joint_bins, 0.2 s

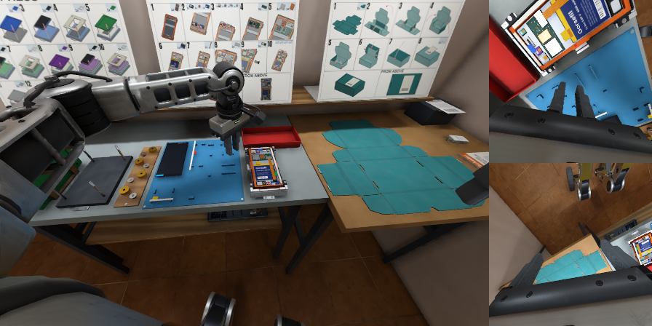R joints 122 69 -86 126 -60 109 -117, 295 -260 246, 0 0 -100, 0 100 0, 110. L joints 85 34 -86 85 -94 91 -65, 506 164 59, 1 0 -100, -90 44 -1, 20. Torso joints 354. Base. Head 15 45. Camera 119 21 407, 68 18 -71, 26 -97 0

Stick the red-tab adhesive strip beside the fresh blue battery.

128 128 128 128 128 128 128 255 127 146 130 129 129 129 165 46 128 128 128 128 128 128
